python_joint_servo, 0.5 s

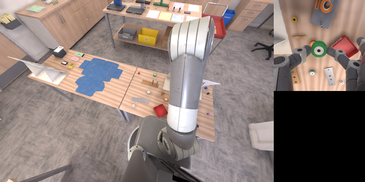R joints -34 35 -46 132 41 38 123, 442 -49 964, -1 1 -100, -100 10 1, 34, tips 0 -31 176, 30 95 176, 0 26 178, -30 108 170. Torso joints 872. Base. Camera 1 177 1722, 45 15 -88, 31 -95 0
arm.servo_j([-0.596, 0.608, -0.809, 2.310, 0.711, 0.668, 2.154])
arm.gripper.move(0.034)
arm.move_thumb(0.000, -0.031, 0.176)
arm.move_index(0.030, 0.095, 0.176)
arm.move_middle(0.000, 0.026, 0.178)
arm.move_ring(-0.030, 0.108, 0.170)
torso.move(0.872)
base.move(0.000, 0.000, 0.000)

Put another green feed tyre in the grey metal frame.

arm.servo_j([-0.352, 0.598, -0.911, 2.310, 0.654, 0.733, 2.080])
arm.gripper.move(0.019)
arm.move_thumb(0.000, -0.027, 0.175)
arm.move_index(0.030, 0.098, 0.175)
arm.move_middle(0.000, 0.019, 0.176)
arm.move_ring(-0.030, 0.109, 0.169)
base.move(0.000, 0.000, -0.001)
